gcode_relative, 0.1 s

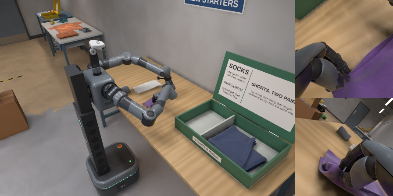R 450 -150 46, -9 33 -94, -22 91 34, 1, tips 15 43 121, 25 61 125, 6 60 125, -13 54 121. L 616 -100 47, -8 33 -94, -23 91 34, 0, tips 17 -42 122, 25 -58 125, 6 -57 125, -13 -51 121. Base. Camera -310 -1376 1076, 40 72 -56, 85 -52 -6

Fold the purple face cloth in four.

T1 G91 G1 X1.7 Y-7.5 Z-2.8 A0.9 B0.2 C0.0 S0.0
T2 G91 G1 X2.3 Y-7.7 Z-2.5 A0.8 B0.1 C0.0 S0.0
